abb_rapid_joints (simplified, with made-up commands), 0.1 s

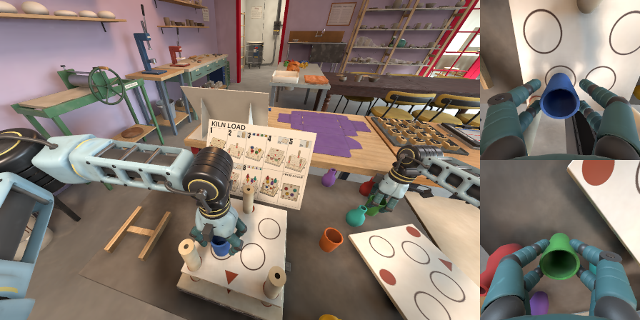R joints 88 59 -98 63 -87 81 34, 541 -463 53, 0 0 -100, -87 50 0, 26, tips 19 -22 130, 19 21 130, -19 21 130, -19 -22 130. L joints 103 37 -92 130 -78 88 -7, 315 71 156, 0 0 -100, -18 -98 0, 55, tips 19 36 131, 19 -35 131, -19 -35 131, -19 35 131. Torso joints 623. Base. Camera 139 6 554, 77 7 -63, 9 -100 0
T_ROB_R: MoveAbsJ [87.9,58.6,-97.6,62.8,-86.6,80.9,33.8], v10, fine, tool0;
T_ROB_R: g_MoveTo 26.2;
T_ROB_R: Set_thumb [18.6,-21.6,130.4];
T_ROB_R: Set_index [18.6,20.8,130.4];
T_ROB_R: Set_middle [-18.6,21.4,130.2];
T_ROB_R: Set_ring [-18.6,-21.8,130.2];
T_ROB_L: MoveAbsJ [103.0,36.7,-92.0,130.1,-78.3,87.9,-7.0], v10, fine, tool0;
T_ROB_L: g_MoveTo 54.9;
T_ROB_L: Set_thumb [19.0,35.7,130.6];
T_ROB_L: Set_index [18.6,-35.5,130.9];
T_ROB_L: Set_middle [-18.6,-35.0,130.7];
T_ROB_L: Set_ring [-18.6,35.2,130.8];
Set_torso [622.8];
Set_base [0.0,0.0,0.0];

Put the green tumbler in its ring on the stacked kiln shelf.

T_ROB_R: MoveAbsJ [89.0,59.0,-97.3,63.3,-86.7,82.2,33.9], v50, fine, tool0;
T_ROB_R: g_MoveTo 11.4;
T_ROB_R: Set_thumb [18.4,-14.3,128.4];
T_ROB_R: Set_index [18.6,7.7,126.2];
T_ROB_R: Set_middle [-18.6,9.2,126.0];
T_ROB_R: Set_ring [-18.6,-9.9,126.8];
T_ROB_L: MoveAbsJ [103.9,36.7,-90.7,129.8,-76.6,88.9,-7.2], v60, fine, tool0;
T_ROB_L: g_MoveTo 55.7;
T_ROB_L: Set_thumb [19.0,35.9,130.6];
T_ROB_L: Set_index [18.6,-36.2,130.9];
T_ROB_L: Set_middle [-18.6,-35.4,130.7];
T_ROB_L: Set_ring [-18.6,35.7,130.9];
